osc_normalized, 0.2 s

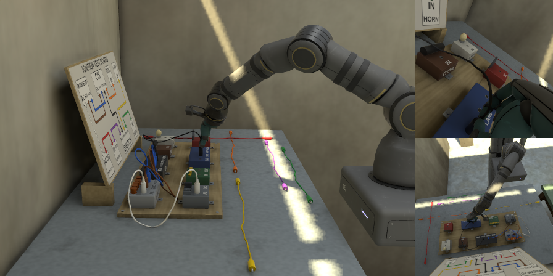R 532 -358 72, 23 -1 -97, 0 -100 1, 0, tips 15 30 91, 16 45 92, 6 37 54. Base. Camera 500 1036 470, 1 -97 -26, -100 -1 1

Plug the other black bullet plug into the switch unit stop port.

[-0.003, -0.004, 0.020, 0.000, 0.000, 0.000, 0.79, -0.011, -0.118, 0.049, -0.023, 0.132, 0.049, 0.005, -0.003, 0.028, 0.000, 0.000, 0.000]
